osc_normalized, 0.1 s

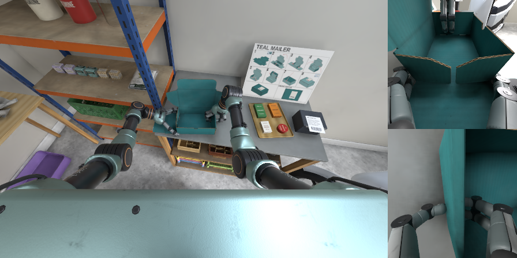R 565 -110 13, 1 26 -96, 3 96 26, 17, tips 0 -18 127, 12 16 130, -12 16 130. L 556 90 15, -2 -89 -45, -100 4 -5, 126, tips 0 81 142, 12 -78 143, -12 -77 144. Base. Head 0 60. Camera 120 0 687, 50 0 -87, 0 -100 0

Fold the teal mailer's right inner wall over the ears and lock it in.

[0.003, -0.002, 0.008, 0.069, -0.001, 0.001, 0.97, 0.000, 0.013, -0.006, 0.000, -0.012, 0.004, 0.000, -0.008, -0.002, 0.000, 0.000, 0.000, 0.000, 0.000, 0.000, -1.00, 0.000, 0.000, 0.000, 0.000, 0.000, 0.000, 0.000, 0.000, 0.000, 0.000, 0.000, 0.000, 0.000, 0.000]
